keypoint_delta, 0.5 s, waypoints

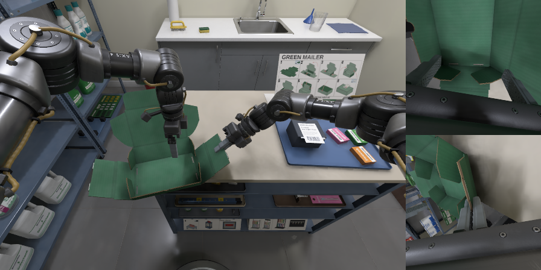R 60 550 416, -71 68 -18, 66 73 17, 2. L -96 503 414, 0 99 -11, 0 11 99, 110. Base. Head 0 48. Camera 1520, 0 74 67, 100 0 0

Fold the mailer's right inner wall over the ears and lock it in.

R515499496497497502503504503 L500500500 B500500500
